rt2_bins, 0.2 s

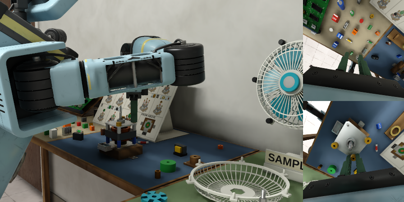R 462 -92 122, 0 0 -100, 65 76 0, 15. L 403 332 172, 0 0 -100, 35 -94 0, 29. Base. Camera -249 -971 371, 66 73 -17, 75 -66 1

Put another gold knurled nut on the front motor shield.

0 128 128 128 128 127 41 255 128 128 128 128 128 128 189 128 128 128
